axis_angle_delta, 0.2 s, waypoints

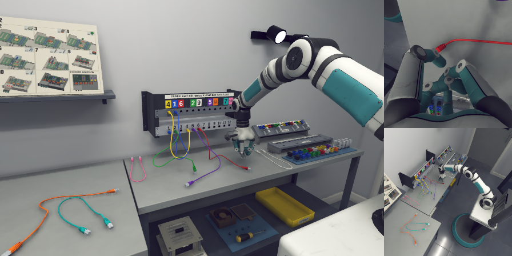R 697 -160 917, -11 -9 -99, 67 -74 0, 22, tips 0 -19 133, -14 5 115, 11 15 133, -11 15 133, 21 7 90. Base. Camera -11 447 1308, 87 -40 -27, -41 -91 2

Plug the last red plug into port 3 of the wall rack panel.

position: -1.4 0.9 -1.7; rotation: -0.35 -0.17 -0.92 1.2; gripper: 2.2; thumb: 0.0 0.0 -0.1; index: -0.5 0.2 -0.8; middle: 0.0 0.0 0.0; ring: 0.0 0.0 -0.1; little: 0.0 -0.1 0.3
base: 0.0 0.0 0.0
